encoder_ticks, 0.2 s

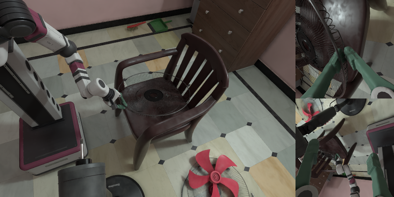R joints 77 3 45 -139 111 -105, 527 53 933, -9 40 -91, -68 -69 -24, 100. L joints -31 22 99 -12 -59 -152, 188 502 565, 17 52 -84, 35 -83 -44, 1. Torso joints 621. Camera 696 385 1379, -51 27 -82, 39 92 6
2925,2079,2558,468,3312,848,100,1699,2301,3170,1910,1375,315,1,621

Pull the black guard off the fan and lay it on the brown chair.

2923,2080,2561,469,3313,848,100,1754,2270,3096,1869,1342,297,0,621
